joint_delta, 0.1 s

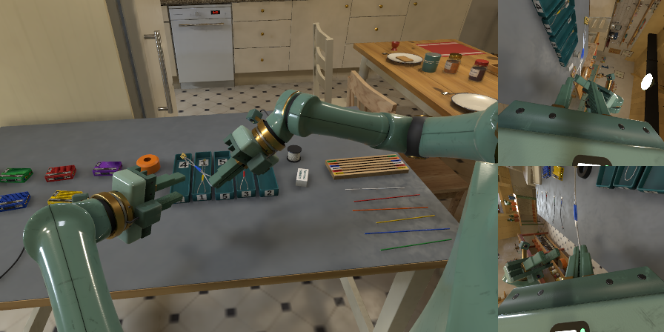R joints 45 48 -39 118 78 -71 94, 536 -158 156, 55 53 -64, -18 -68 -71, 1. L joints 52 0 -24 73 107 -89 53, 563 -74 183, 1 -96 -30, -6 -30 95, 30. Torso joints 309. Camera 191 228 556, 46 -67 -58, -83 -56 -2

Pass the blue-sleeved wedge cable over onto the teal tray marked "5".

R554488465476501401584499 L501500500498502499498500
